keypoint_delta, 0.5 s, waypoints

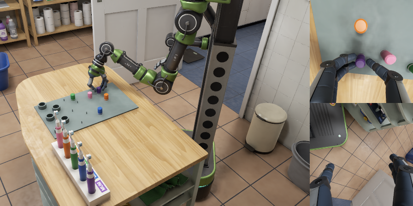R 141 1047 1795, -36 93 4, -92 -37 11, 126, tips 0 -75 146, 12 74 147, -12 74 147. L -250 946 1397, 4 100 3, -81 5 -58, 22, tips 0 20 146, 12 -20 146, -12 -19 147. Base. Camera 1806, 4 59 81, 100 -6 0

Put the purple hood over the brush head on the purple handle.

Ri500500500m500500500 L500500500506499504494500496t500497500i500508500m500503500 B500500500
